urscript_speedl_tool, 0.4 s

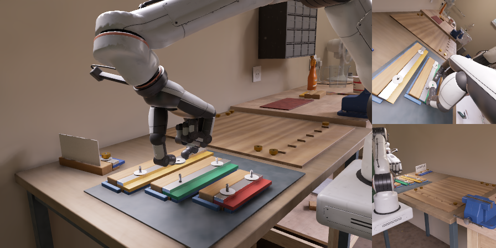R -22 242 637, 2 100 0, 69 -2 73, 11, tips 25 43 154, 25 87 157, 9 64 89, -14 60 80, -31 59 73. Camera 317, -1 24 97, 100 4 0

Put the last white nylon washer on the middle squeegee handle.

speedl(in_tool([0.001, -0.005, 0.048, 0.00, 0.00, -0.01]), a=5)
rq_move(255)
set_thumb([0.000, 0.000, 0.000])
set_index([0.000, 0.000, 0.000])
set_middle([0.000, 0.000, 0.000])
set_ring([0.000, 0.000, 0.000])
set_little([0.000, 0.000, 0.000])
